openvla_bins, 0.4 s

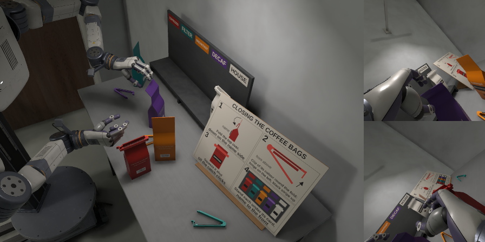R -220 -2 981, 67 -61 42, 73 45 -51, 22, tips 15 21 125, 15 73 125, 7 44 74, -10 40 66, -21 40 60. L -154 -165 1107, 69 65 33, -67 37 65, 56, tips 15 -9 124, 24 -80 126, 7 -80 126, -10 -41 62, -22 -40 56. Base. Camera 891, 1 -71 -71

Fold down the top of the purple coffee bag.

183 71 153 127 85 94 59 128 128 128 128 128 128 128 128 128 128 128 128 128 128 128 108 127 191 98 56 134 163 128 127 128 128 127 127 128 127 128 128 128 129 128 128 129 128 128 128
